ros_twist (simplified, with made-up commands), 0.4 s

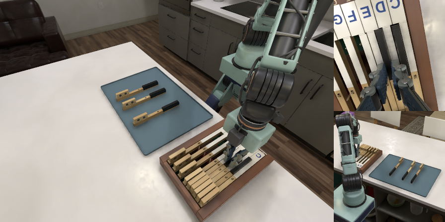R 465 334 72, 0 1 -100, -5 100 1, 10. Base. Camera 770 459 562, -35 -60 -72, -86 51 -1

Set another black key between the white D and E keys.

twist: {linear: {x: 0.000, y: 0.000, z: -0.001}, angular: {x: 0.00, y: 0.00, z: 0.00}}
gripper: {position: 0.025}
cmd_vel: {linear: {x: 0.000, y: 0.000}, angular: {z: 0.000}}
